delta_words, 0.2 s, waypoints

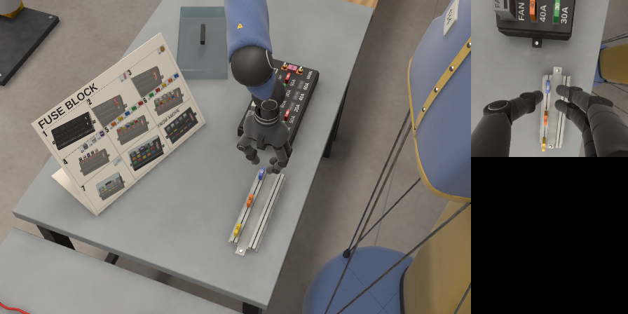R 75 1157 812, 0 100 0, 94 0 -35, 22, tips 0 -23 177, 15 21 178, -15 21 178. Base. Camera 1251, 0 81 58, 100 0 0

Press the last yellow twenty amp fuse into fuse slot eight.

R left 24 down 4 near 58 tipaway 0t500501500i500500500m500500500 B500500500
